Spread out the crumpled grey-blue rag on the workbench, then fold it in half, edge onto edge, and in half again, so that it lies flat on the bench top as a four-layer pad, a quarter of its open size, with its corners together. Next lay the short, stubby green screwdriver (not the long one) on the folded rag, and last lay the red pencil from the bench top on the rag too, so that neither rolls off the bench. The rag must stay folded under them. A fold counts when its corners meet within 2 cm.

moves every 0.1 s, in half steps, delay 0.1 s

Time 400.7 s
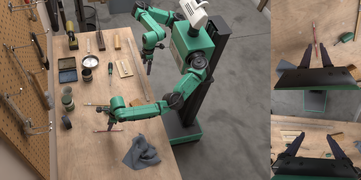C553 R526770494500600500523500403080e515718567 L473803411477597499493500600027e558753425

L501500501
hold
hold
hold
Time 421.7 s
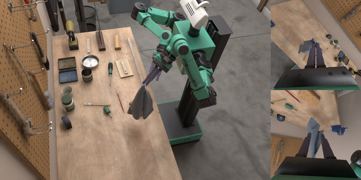C553 R532751458470558424593500463034e514722569 L518716422442573464420458543002e589724411

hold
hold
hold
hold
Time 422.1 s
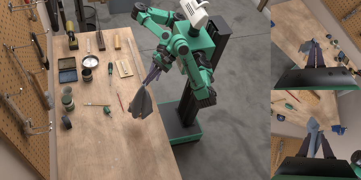C553 R532751458470558424593500463034e514722569 L518716422442573464420458543002e589724411

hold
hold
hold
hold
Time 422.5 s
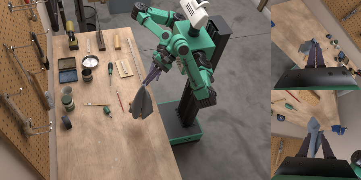C553 R532751458470558424593500463034e514722569 L518716422442573464420458543002e589724411

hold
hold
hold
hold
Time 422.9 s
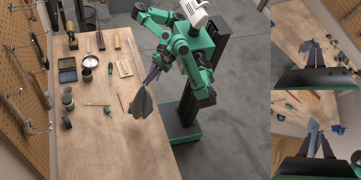C553 R532751458470558424593500463034e514722569 L518716422442573464420458543002e589724411

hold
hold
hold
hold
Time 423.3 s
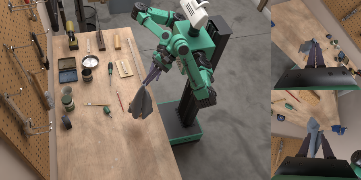C553 R532751458470558424593500463034e514722569 L518716422442573464420458543002e589724411

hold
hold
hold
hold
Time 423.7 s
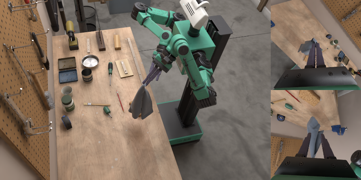C553 R532751458470558424593500463034e514722569 L518716422442573464420458543002e589724411

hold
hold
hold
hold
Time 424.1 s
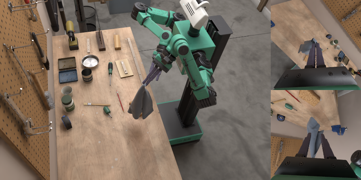C553 R532751458470558424593500463034e514722569 L518716422442573464420458543002e589724411

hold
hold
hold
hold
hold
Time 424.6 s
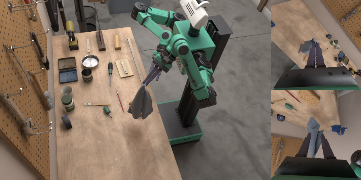C553 R532751458470558424593500463034e514722569 L518716422442573464420458543002e589724411

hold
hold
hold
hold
R504506479497504500500
